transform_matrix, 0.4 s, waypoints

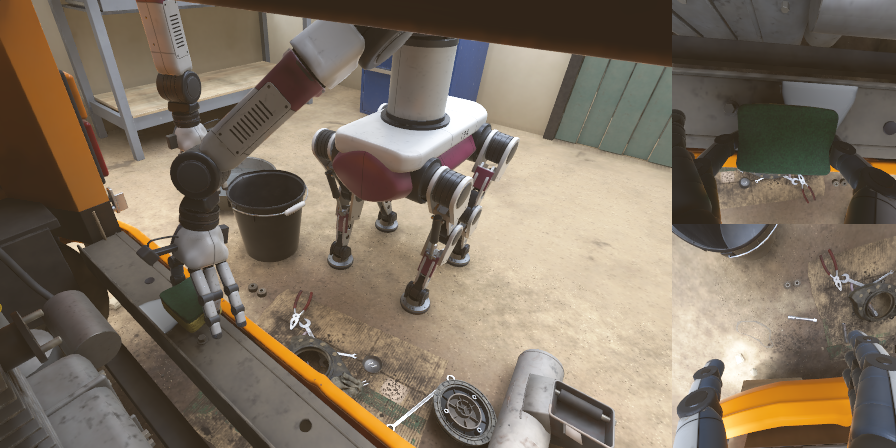R 553 -315 458, 0 0 -100, 0 100 0, 126, tips 0 -75 145, 23 74 147, 0 74 147, -23 74 147. L 794 36 445, 28 0 -96, -1 -100 0, 77, tips 0 51 145, 23 -99 132, 0 -44 147, -23 -99 132. Camera 983 509 927, -63 -52 -58, -65 76 2
right matrix: -1.000 0.000 -0.001 0.553 0.000 1.000 0.001 -0.315 0.001 0.001 -1.000 0.458; gripper: 0.126; thumb: 0.000 -0.075 0.145; index: 0.023 0.074 0.147; middle: 0.000 0.074 0.147; ring: -0.023 0.074 0.147
left matrix: 0.961 -0.007 0.277 0.794 -0.006 -1.000 -0.003 0.036 0.277 0.001 -0.961 0.445; gripper: 0.077; thumb: 0.000 0.051 0.145; index: 0.023 -0.099 0.132; middle: 0.000 -0.044 0.147; ring: -0.023 -0.099 0.132

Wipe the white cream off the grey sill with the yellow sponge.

right matrix: -1.000 0.000 -0.002 0.552 0.000 1.000 0.001 -0.315 0.002 0.001 -1.000 0.458
left matrix: 0.960 -0.007 0.279 0.794 -0.006 -1.000 -0.003 0.035 0.279 0.002 -0.960 0.441; gripper: 0.061; thumb: 0.000 0.047 0.145; index: 0.023 -0.094 0.136; middle: 0.000 -0.036 0.147; ring: -0.023 -0.094 0.136
